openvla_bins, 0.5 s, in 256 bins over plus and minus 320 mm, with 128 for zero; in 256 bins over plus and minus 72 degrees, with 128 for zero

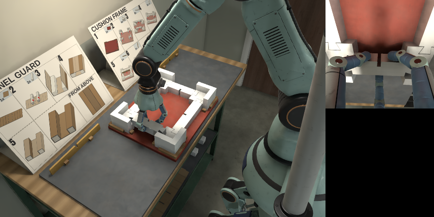R -48 48 965, -2 73 68, 51 60 -62, 43, tips 0 -28 146, 24 12 146, -29 16 147. Base. Camera 782, -1 -71 -70

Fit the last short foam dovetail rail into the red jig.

128 132 132 128 128 128 51 128 128 128 128 128 128 128 128 128 128 128 128
